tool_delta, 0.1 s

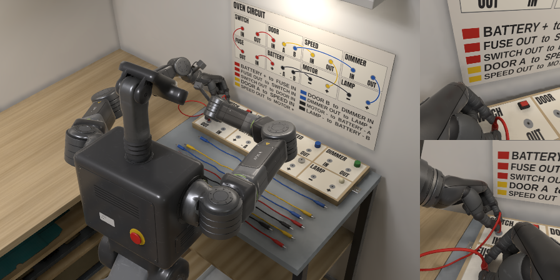R -54 1129 1452, -46 80 39, 67 2 74, 3, tips 15 34 125, 16 59 127, 7 45 63, -10 43 56, -22 42 51. L 3 1126 1532, 42 81 -41, -67 -3 -74, 3, tips 15 -34 125, 16 -59 126, 7 -45 63, -10 -43 56, -22 -42 51. Base. Camera 1186, -3 65 76, 100 5 0

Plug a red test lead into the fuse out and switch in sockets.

R508499493500500500505t500497499i499503499m500501504r500500503l500500503 L508501494500500500503t500502500i499497500m500500500r500500500l500500500
